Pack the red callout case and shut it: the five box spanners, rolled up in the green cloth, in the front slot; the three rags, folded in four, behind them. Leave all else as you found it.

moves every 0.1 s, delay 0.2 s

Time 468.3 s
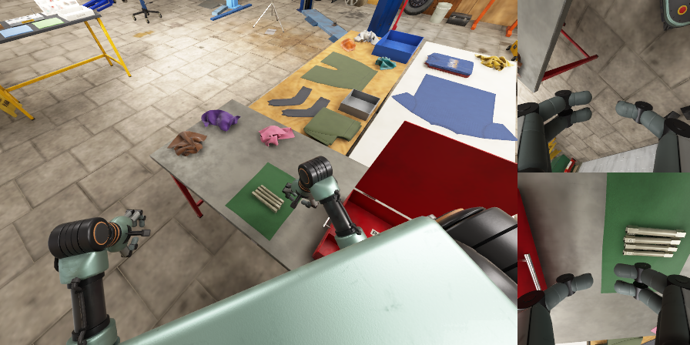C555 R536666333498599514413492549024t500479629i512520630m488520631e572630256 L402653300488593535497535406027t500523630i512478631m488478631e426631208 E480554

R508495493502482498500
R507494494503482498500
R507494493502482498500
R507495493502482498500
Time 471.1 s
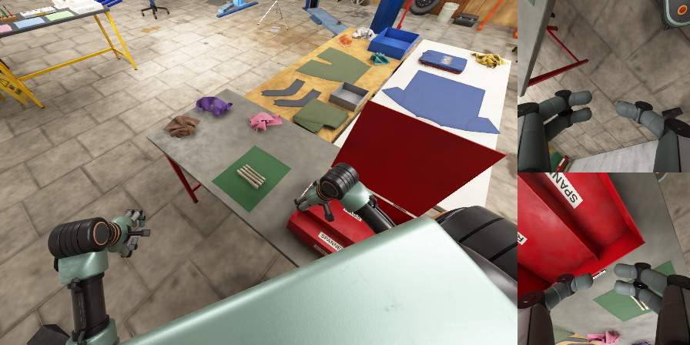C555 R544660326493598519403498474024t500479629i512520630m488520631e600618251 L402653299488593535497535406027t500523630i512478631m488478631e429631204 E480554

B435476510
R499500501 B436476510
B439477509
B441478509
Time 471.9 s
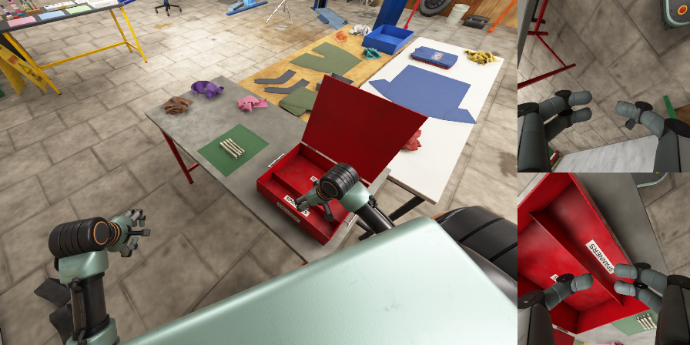C555 R544660327493598520403498474024t500479629i512520630m488520631e598618252 L401652300488593535497535407027t500523630i512478631m488478631e427631207 E480554

B470489505
B477492503
B484494502
B492497501
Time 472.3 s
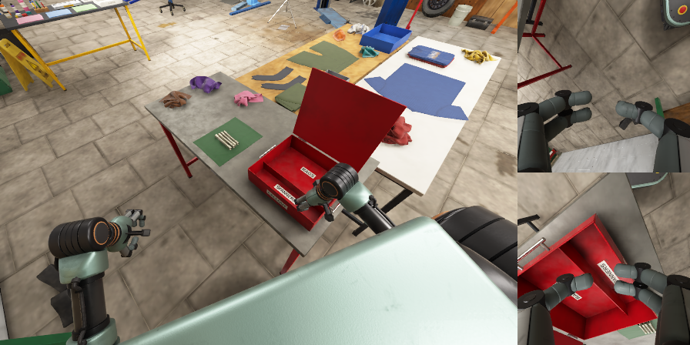C555 R544660327493598520403498474024t500479629i512520630m488520631e597618254 L401652300487593536497535407027t500523630i512478631m488478631e426631209 E480554

B496497502
B494492504
B488484508
B482475513
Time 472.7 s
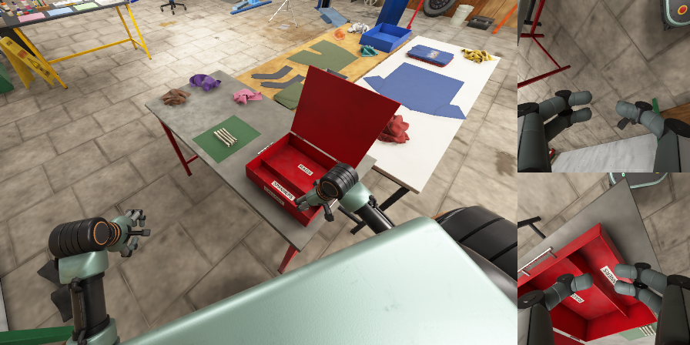C555 R544660327493598520403498474024t500479629i512520630m488520631e598618254 L402653300488593535497535406027t500523630i512478631m488478631e427631209 E480554

B476468516
B471460519
B468455522
B465451525
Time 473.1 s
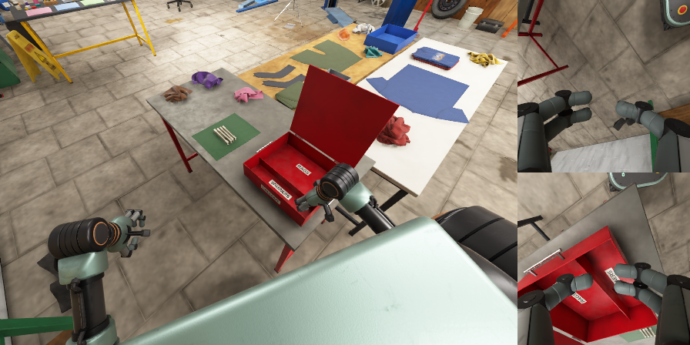C555 R545660326493598520403498474024t500479629i512520630m488520631e601618253 L402653299488593535497535406027t500523630i512478631m488478631e430631206 E480554

B462448527
B462447527
B461444528
B461445527
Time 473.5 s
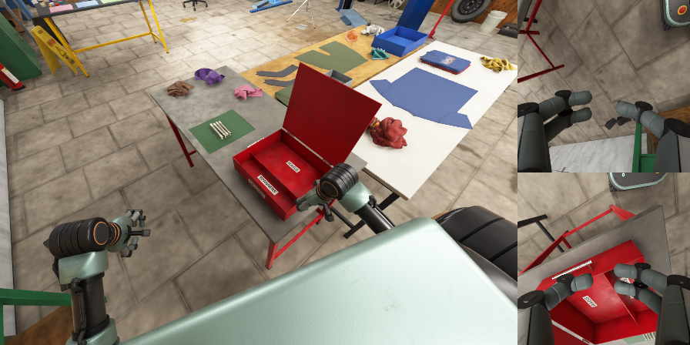C555 R544660326493598519403498474024t500479629i512520630m488520631e600618254 L402653300488593535497535406027t500523630i512478631m488478631e430631207 E480554

B462447526
B465451525
B468455523
B471461520
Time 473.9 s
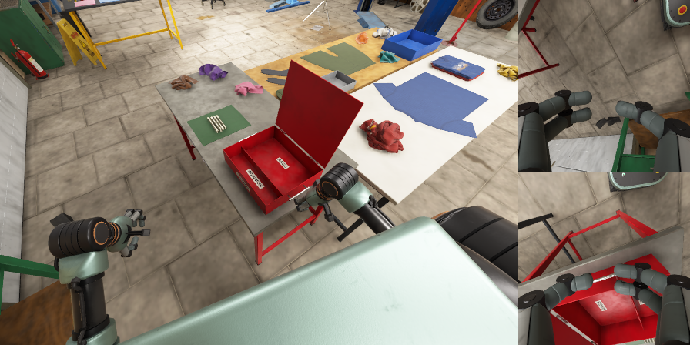C555 R544660327493598520403498474024t500479629i512520630m488520631e598618254 L401652300487593535497535406027t500523630i512478631m488478631e428631208 E480554

B476467517
B481473513
B486481509
B492489506
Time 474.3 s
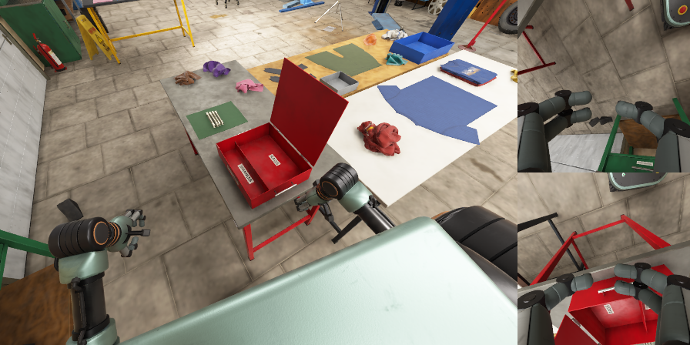C555 R544660327493598520403498474024t500479629i512520630m488520631e597619254 L401652300487593535497535407027t500523630i512478631m488478631e426631208 E480554

B497495503
B500493502
B500484503
B500473506
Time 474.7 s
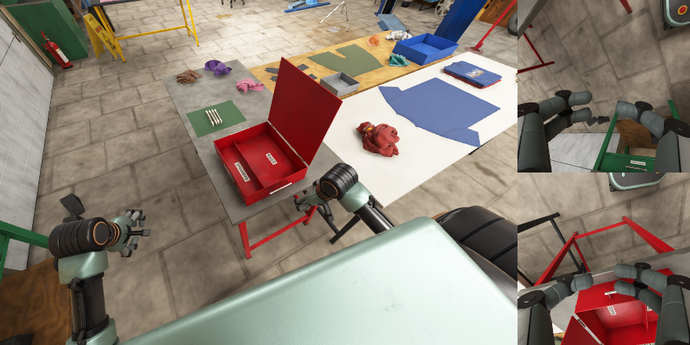C555 R544660327493598520403498474024t500479629i512520630m488520631e596619255 L401652300487593535497535407027t500523630i512478631m488478631e425631209 E480554

B500463509
B500455511
B500448512
B501443513
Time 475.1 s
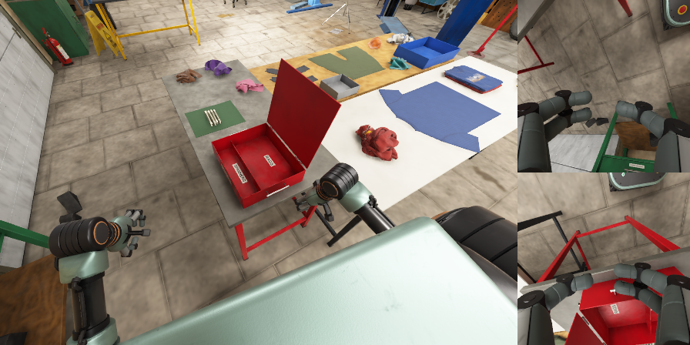C555 R545660327493598520403499474024t500479629i512520630m488520631e601618256 L402653300488593535497535407027t500523630i512478631m488478631e431631210 E480554

B501437515
B501434517
B501431517
B501433516
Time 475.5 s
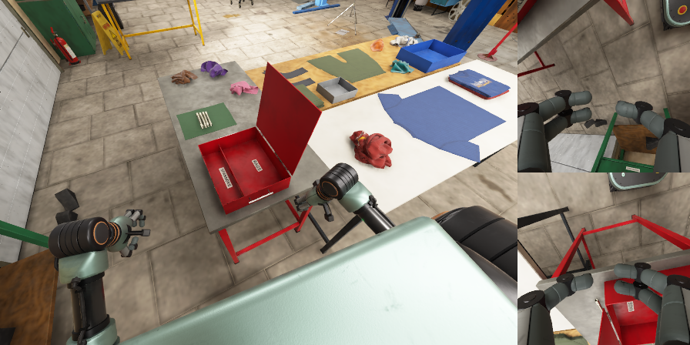C555 R545660327493598520403498474024t500479629i512520630m488520631e601618256 L402653300488593535497535406027t500523630i512478631m488478631e431631210 E480554

B501432516
B501435516
B501438515
B500445513
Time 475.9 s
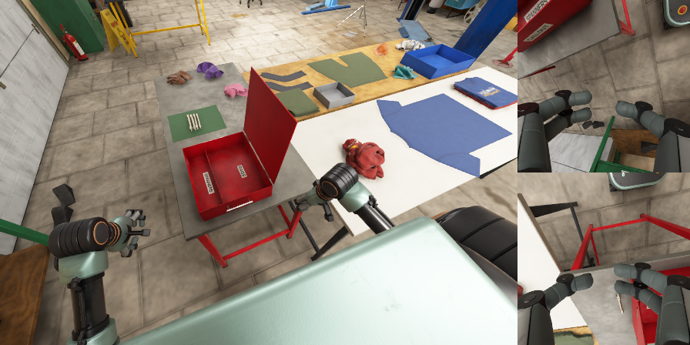C555 R544660326493598520403498474024t500479629i512520630m488520631e599618256 L401652300487593535497535406027t500523630i512478631m488478631e429631209 E480554

B500451512
B500459510
B501467508
B500477506
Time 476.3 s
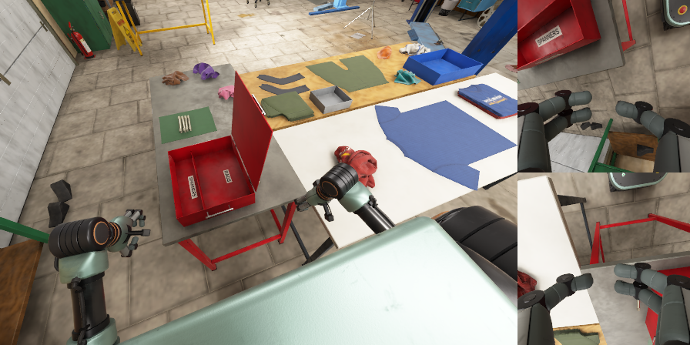C555 R544660326493598519403498474024t500479629i512520630m488520631e597618255 L401652300487593535497535406027t500523630i512478631m488478631e427631209 E480554

B500486504
B502495502
B511496502
B526492504
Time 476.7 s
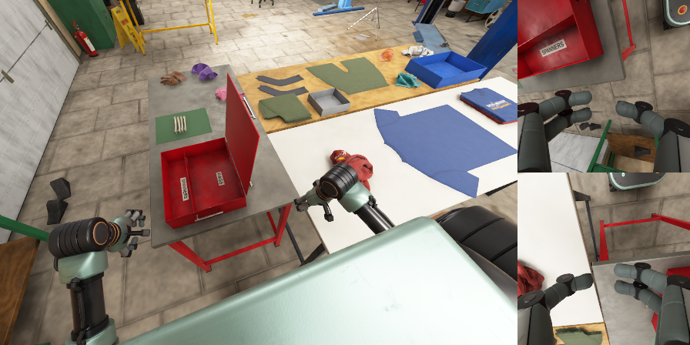C555 R543660326493598519403498474024t500479629i512520630m488520631e595619253 L401652299487593535497535406027t500523630i512478631m488478631e424631208 E480554

B540487507
B548484508
B547483508
B542485507
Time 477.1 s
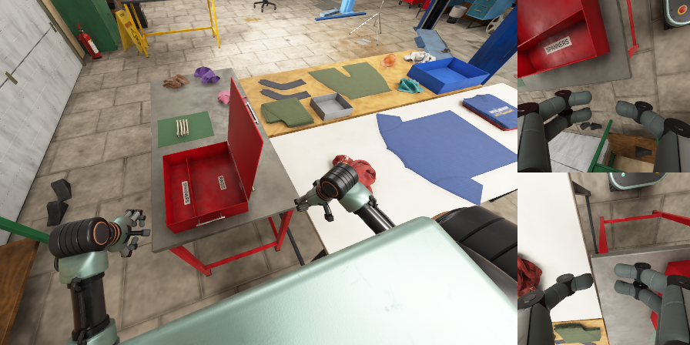C554 R544660328493598520403498474024t500479629i512520630m488520631e597619260 L402653301488593536497536407027t500523630i512478631m488478631e426631215 E480554

B528491505
B512496502
hold
hold
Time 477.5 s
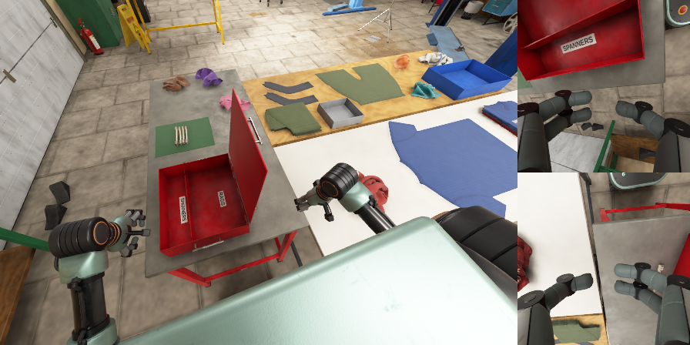C555 R544661324493598519403498474024t500479629i512520630m488520631e597618249 L402653298488593535497534406027t500523630i512478631m488478631e425630204 E480554

hold
hold
hold
hold
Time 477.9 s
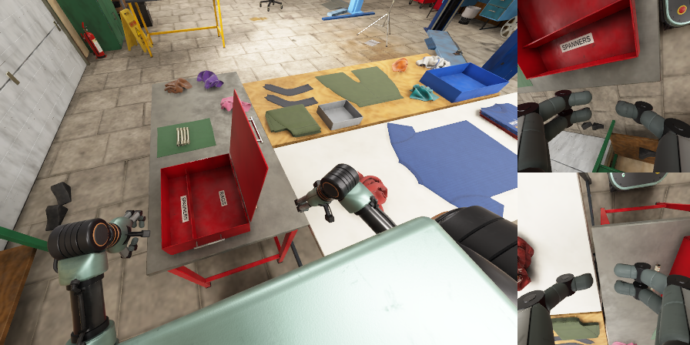C554 R544660327493598520403498474024t500479629i512520630m488520631e597619256 L402652300488593536497536407027t500523630i512478631m488478631e426631211 E480554

hold
hold
hold
hold
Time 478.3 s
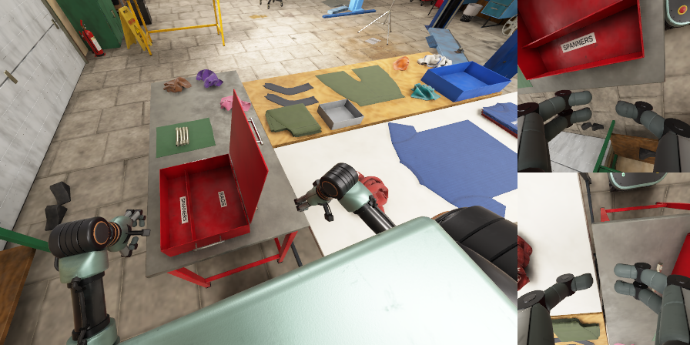C555 R544660326493598519403498474024t500479629i512520630m488520631e597618253 L402653299488593535497535406027t500523630i512478631m488478631e426631208 E480554

hold
hold
hold
L500499499
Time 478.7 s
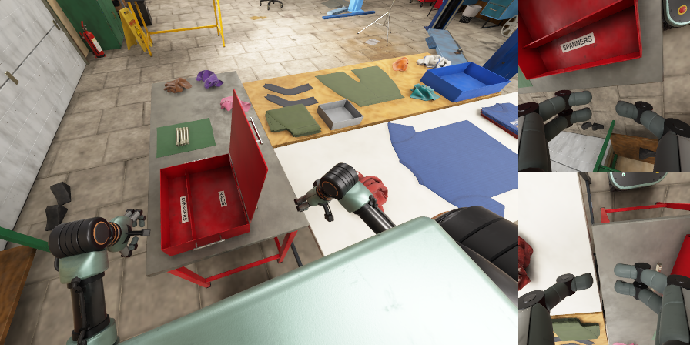C555 R544660326493598520403498474024t500479629i512520630m488520631e597618254 L402653300488593535497535406027t500523630i512478631m488478631e426631209 E480554

hold
R496501501499500501500
R491505505498499502500
R485508509497498503500
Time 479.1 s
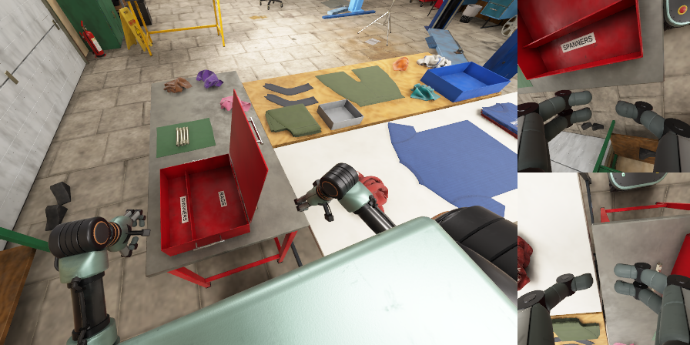C555 R544660327493598519403498474024t500479629i512520630m488520631e595619254 L402653300488593535497535406027t500523630i512478631m488478631e426631209 E480554

R480511512496498504500
R477512513495498504500
R476512512496498504500
R477512511496498505500
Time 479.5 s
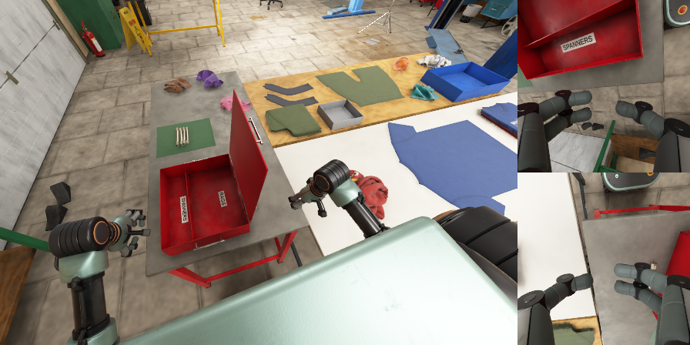C555 R537665331487598514404491472024t500479629i512520630m488520631e582626257 L402653300488593535497535406027t500523630i512478631m488478631e426631209 E480554

R477512512495498505500
R476511512495498505500
R476511512496498504500
R476511512497499504500
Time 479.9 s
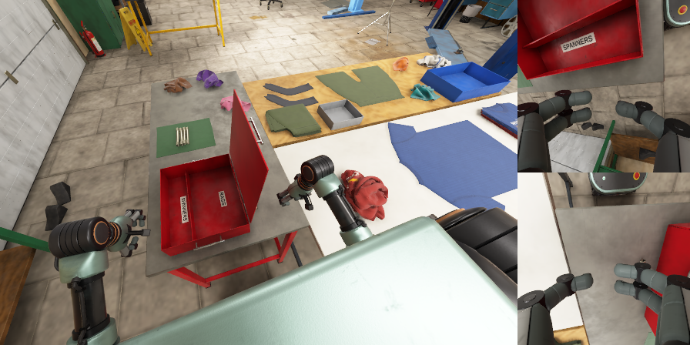C555 R526670337480598506406483470024t500479629i512520630m488520631e568630263 L402653300488593535497535406027t500523630i512478631m488478631e426631209 E480554

R476510511497500504500
R476510511497500504500
R476509511498499503500
R478509509498500503500
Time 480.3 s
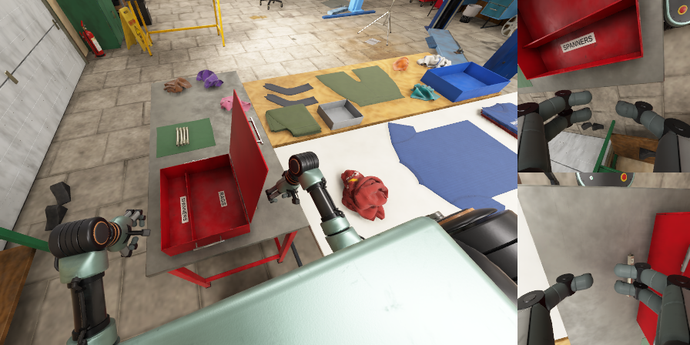C555 R515675342474597500408475470024t500479629i512520630m488520631e557631269 L402653300488593535497535406027t500523630i512478631m488478631e426631208 E480554

R480508508498500503500
R485505506499500502500
R489503504499500502500
R494502502
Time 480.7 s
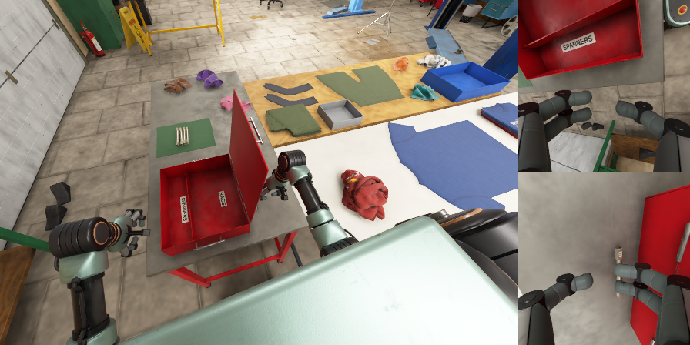C555 R506679346470595496409470470024t500479629i512520630m488520631e550630274 L402653300488593535497535406027t500523630i512478631m488478631e426631208 E480554

hold
hold
hold
hold
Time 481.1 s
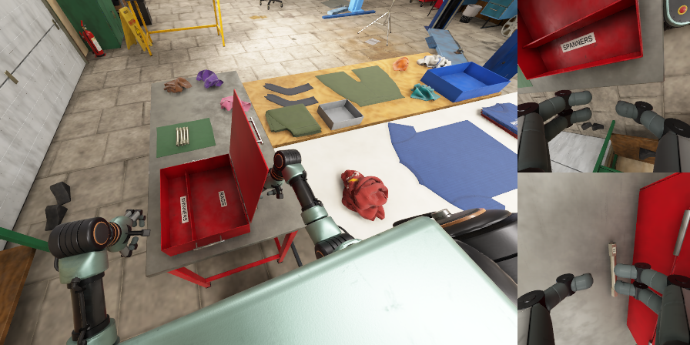C555 R504680347469595496410469471024t500479629i512520630m488520631e549630275 L402653300488593535497535406027t500523630i512478631m488478631e426631208 E480554

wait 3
R500501501t500504500i500495500m500495500
R497502502500499499500
R494504504499498499500t500504500i500495500m500495500
R492506505499498498500t500503500i500495500m500495500
R491506506t500503500
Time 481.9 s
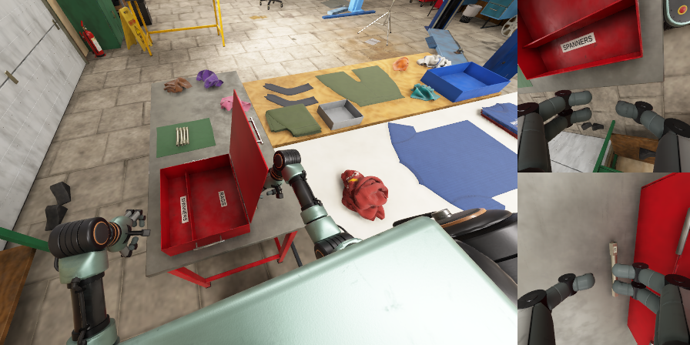C555 R503681348470595495410470470017t500482629i512516630m488516631e547629277 L402653300488593535497535406027t500523630i512478631m488478631e426631208 E480554

R491506506499499498500t500503500
R491506506499498498500t500499500
R491506505500498498500t500501499i500498499m500497499
R492506505500498498500i500499500m500499500
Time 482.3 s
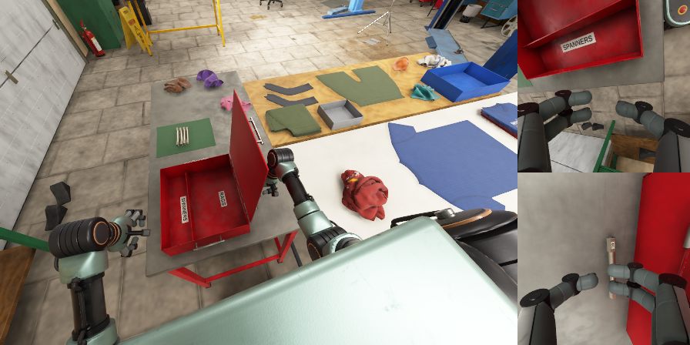C555 R499684351473596493409472469009t500485629i512512630m488512631e542627281 L402653300488593535497535406027t500523630i512478631m488478631e426631208 E480554

R494505504t500503499i500498499m500498499
R495503503499499499500t500502501i500500501m500501501
R497502502
R498502501
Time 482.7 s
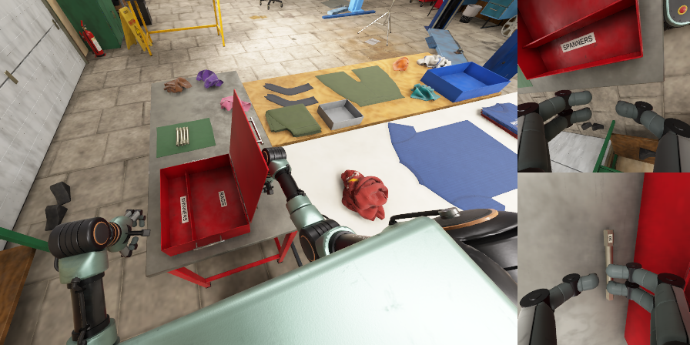C555 R496687353475596491410474466006t500487629i512511630m488510630e538626284 L402653300488593535497535406027t500523630i512478631m488478631e426631208 E480554

R499503499m500501500
R498504500
R497506500
R496507500
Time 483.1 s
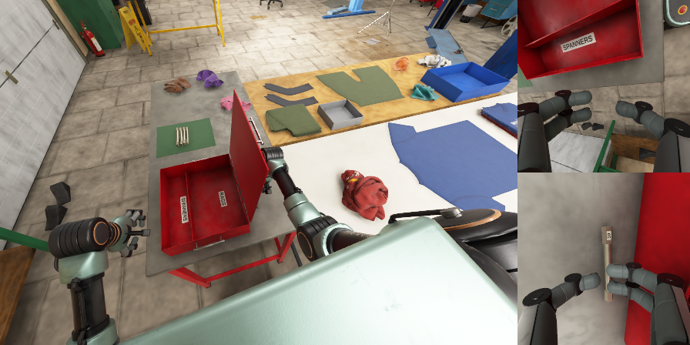C555 R494689354476597491410474466007t500487630i512511631m488512631e537625285 L402653300488593535497535406027t500523630i512478631m488478631e426631208 E480554

R497506500
R497505500
R497505499
R498504499
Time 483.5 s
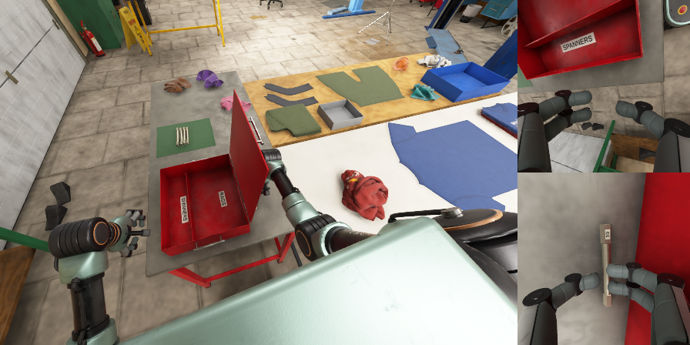C555 R493692354476597491410474466007t500487630i512511631m488512631e536624286 L402653300488593535497535406027t500523630i512478631m488478631e426631208 E480554

R499502499
hold
hold
hold
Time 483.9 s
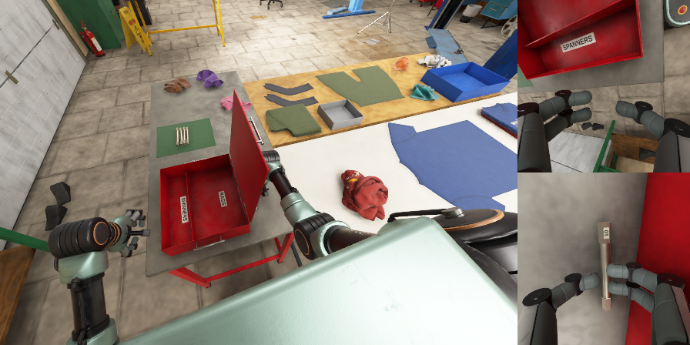C555 R492694354476597491410474466007t500487630i512511631m488512631e535624287 L402653300488593535497535406027t500523630i512478631m488478631e426631208 E480554

R500501499
R499503499
R499504499
R499503499
R499503498
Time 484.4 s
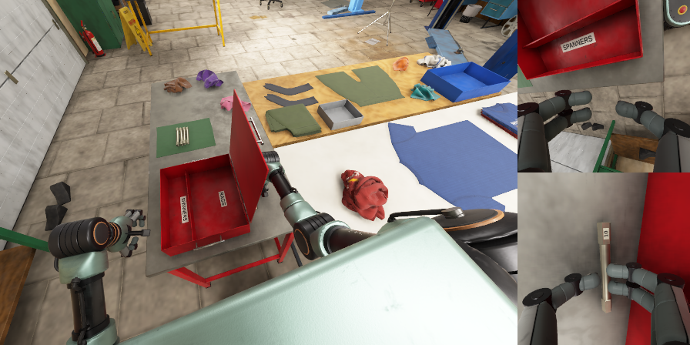C555 R491695354475597491410474466007t500487630i512511631m488512631e535624287 L402653300488593535497535406027t500523630i512478631m488478631e426631208 E480554

R499504498i500501500
hold
hold
Ri500502502
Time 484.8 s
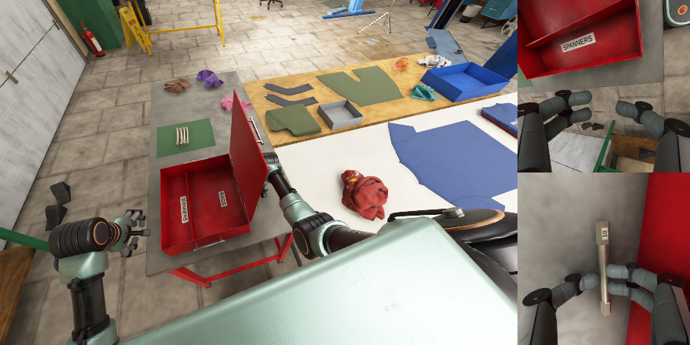C555 R491696354475596491410474466006t500487630i512510629m488511629e534624287 L402653300488593535497535406027t500523630i512478631m488478631e426631209 E480554

Rm500501502
Ri500503503
R503503499500500499500
R505503500501500498500m500502503
R509503502501500497500i500504504
R512504503501500496500i500503503
R514504504501500496500
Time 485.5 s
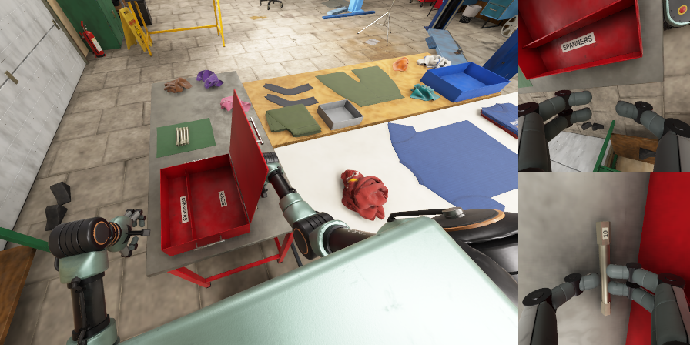C555 R491696355477597492409475466008t500487630i512512630m488513631e535624287 L402653300488593535497535406027t500523630i512478631m488478631e426631209 E480554

R515505503501500496500i500499502m500499501
R513503503501500496500i500499501m500499500
R512500503502500496500m500499499
R512498503502500496500i500498499
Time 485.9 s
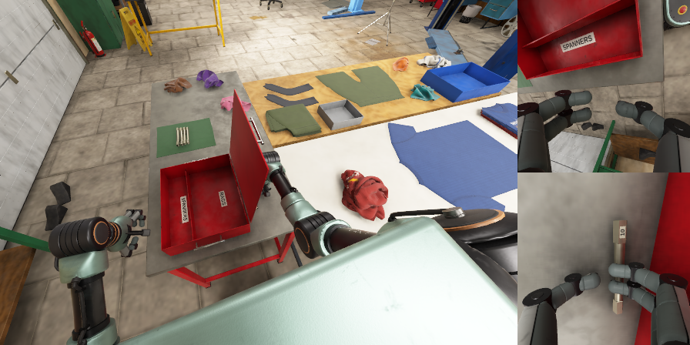C555 R497697356482598493408481465008t500487630i512514632m488512632e536624287 L402653300488593535497535406027t500523630i512478631m488478631e426631208 E480554

R511498502502500496500m500499499
R511499503502500496500i500498498m500500499
R511500504501500496500
R511499504501500496500
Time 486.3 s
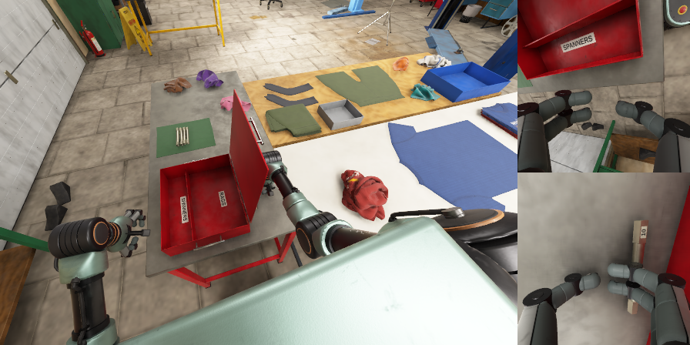C555 R502697358488599496407487465007t500487630i512512632m488512631e537624287 L402653300488593535497535406027t500523630i512478631m488478631e426631208 E480554

R511499503502500496500
R510499502502500497500
R509499502501500497500
R507498502501500498500
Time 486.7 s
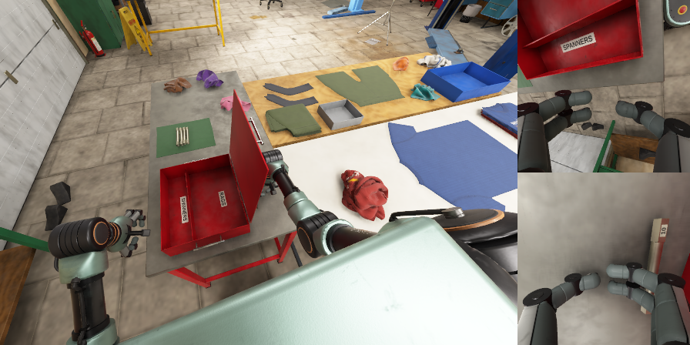C555 R506697359494600498407493465007t500487630i512511630m488512631e538624287 L402653300488593535497535406027t500523630i512478631m488478631e426631208 E480554

R505499501501500499500
hold
hold
hold
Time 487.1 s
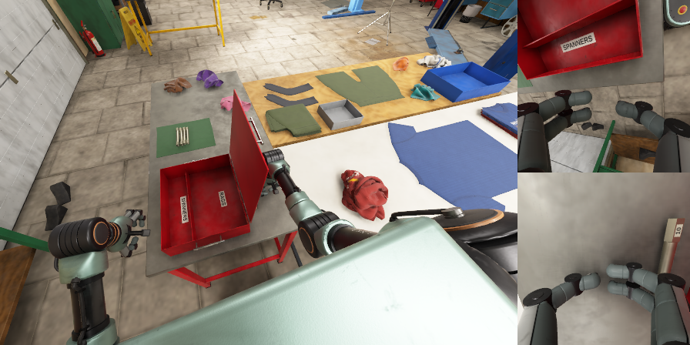C555 R509697361496600499407496465007t500487630i512511630m488512631e538624288 L402653300488593535497535406027t500523630i512478631m488478631e426631208 E480554

R499494499t500495500i500505500m500505500
R497490498499500502500
R494489496498500504500
R491490495498500505500
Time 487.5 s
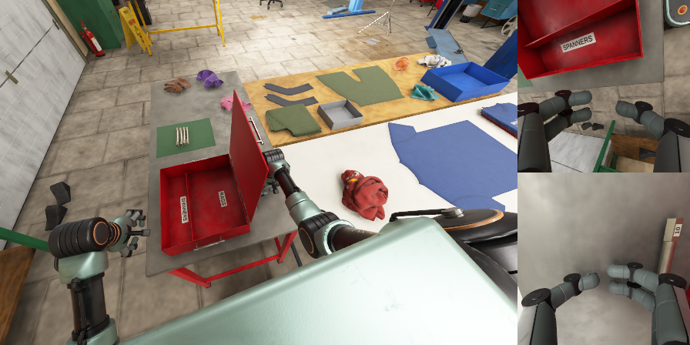C555 R508695360495600499407495465013t500484630i512514630m488515631e539624287 L402653300488593535497535406027t500523630i512478631m488478631e426631208 E480554

R488492494498500505500
R485496493498500505500
R483497493498500506500
R482498493498500506500
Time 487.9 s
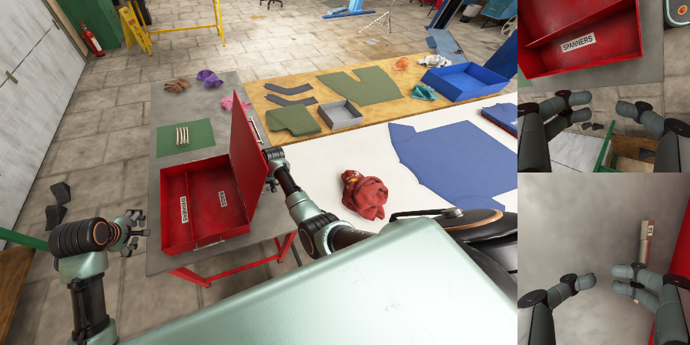C555 R503692358488599496407487465017t500482630i512516631m488516631e538624287 L402653300488593535497535406027t500523630i512478631m488478631e426631208 E480554

R483498493498500506500
R484499493498500505500
R487502493
R489505494
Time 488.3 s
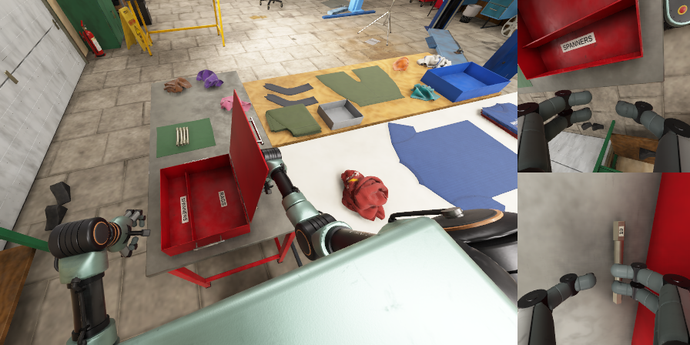C555 R495691356480598493409478465017t500482630i512516631m488516631e536624286 L402653300488593535497535406027t500523630i512478631m488478631e426631208 E480554

R492506495
R495504498
R498502499
hold
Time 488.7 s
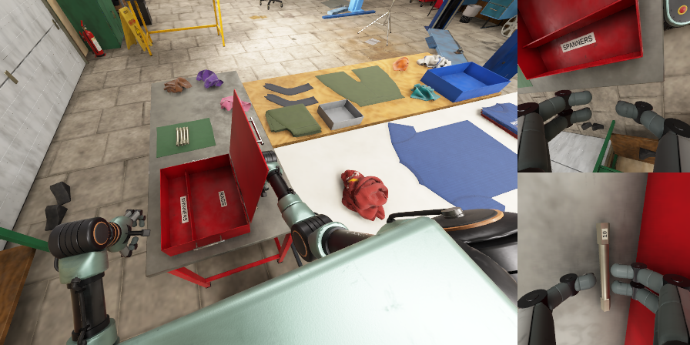C555 R491694354479598492409478466016t500482630i512516631m488516631e533624286 L402653300488593535497535406027t500523630i512478631m488478631e426631208 E480554

R499499499500500500500
R499499499
hold
R500501499m500501500
R500502499
